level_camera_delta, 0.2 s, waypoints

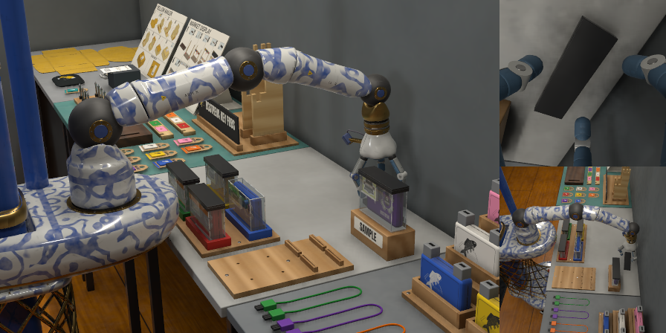R 292 725 1742, 8 100 2, 95 -8 30, 80, tips 0 -48 146, 41 24 147, -41 24 147. Base. Camera 780, -1 35 94, 100 4 0

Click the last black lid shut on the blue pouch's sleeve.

R499499500500500500501t500500500i500500500m500500500 B511494500
